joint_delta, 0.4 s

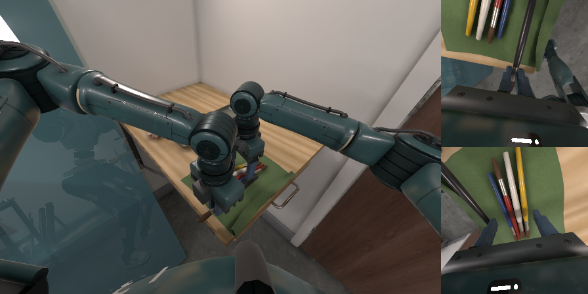R joints 79 12 -78 87 79 -100 -55, 458 0 869, 0 -1 -100, 79 61 -1, 75. L joints 103 25 -103 124 96 -77 57, 315 50 876, 0 0 -100, -65 -76 0, 13. Torso joints 313. Base. Head 8 42. Camera 112 12 1248, 74 10 -67, 14 -99 0

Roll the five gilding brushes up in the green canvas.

R495495497500496504505500 L500503500506500500503497
